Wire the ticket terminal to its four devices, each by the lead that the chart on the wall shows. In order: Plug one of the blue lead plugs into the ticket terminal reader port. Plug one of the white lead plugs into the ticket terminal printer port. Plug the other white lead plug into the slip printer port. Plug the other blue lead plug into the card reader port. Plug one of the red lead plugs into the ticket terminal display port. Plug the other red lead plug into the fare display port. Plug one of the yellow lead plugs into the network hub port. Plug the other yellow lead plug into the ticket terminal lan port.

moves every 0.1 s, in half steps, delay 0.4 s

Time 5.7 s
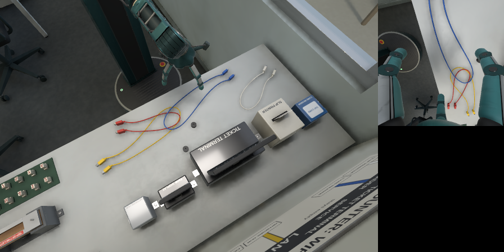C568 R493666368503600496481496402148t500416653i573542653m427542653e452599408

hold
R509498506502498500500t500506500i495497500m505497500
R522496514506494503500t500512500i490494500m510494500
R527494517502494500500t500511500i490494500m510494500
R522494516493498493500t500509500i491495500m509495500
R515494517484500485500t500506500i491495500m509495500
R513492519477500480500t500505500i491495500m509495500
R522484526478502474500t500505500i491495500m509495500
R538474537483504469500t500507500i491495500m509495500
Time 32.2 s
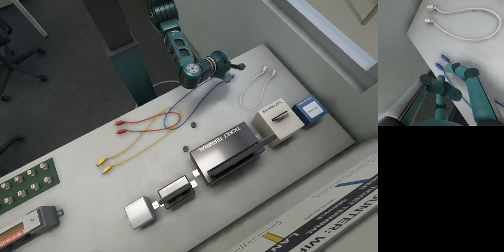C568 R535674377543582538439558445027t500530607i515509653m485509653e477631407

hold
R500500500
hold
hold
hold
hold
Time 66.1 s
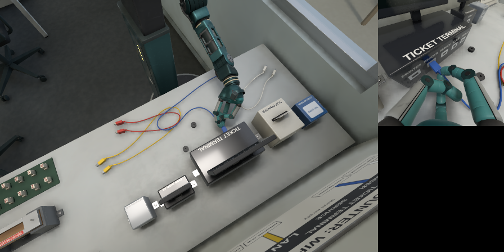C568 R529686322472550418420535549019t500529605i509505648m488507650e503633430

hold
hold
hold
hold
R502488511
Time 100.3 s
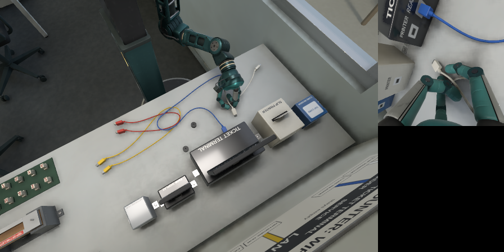C568 R542692346514582444465557574029t500529606i518510650m483510650e477665433

Rt500500501
hold
Rt500500502m501500500
hold
hold
hold
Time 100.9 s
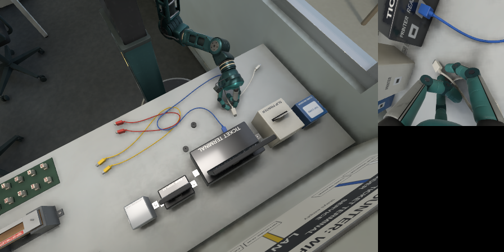C568 R542692346514582444465557574027t500529605i516509653m484509652e477665433

hold
R499496496507498497500
R497490491515496495500
R499488492517496495500
R499490492515496497500
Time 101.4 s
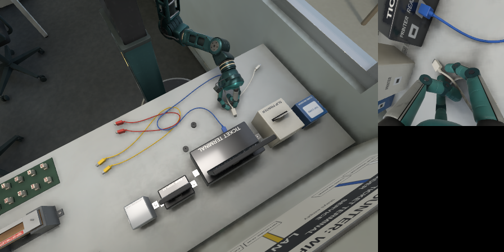C568 R542692346514582444465557574027t500529606i516509653m484509652e477665433

R499494496509498497500
R500496498504498499500
hold
hold
hold
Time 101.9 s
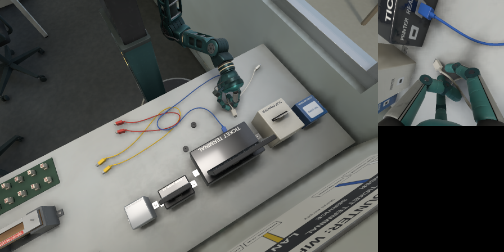C568 R541690344519587454465549580027t500529606i516509653m484509652e480665431

hold
hold
R501504496
R503508492
hold
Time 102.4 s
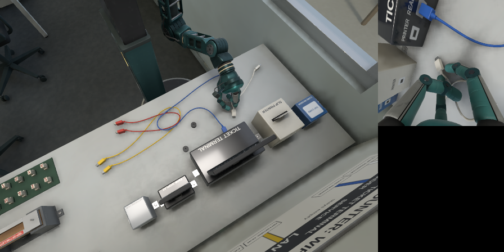C568 R541689344520587456464549580027t500529606i516509653m484509652e481665431

R502502498
hold
hold
R498484514
R495470526
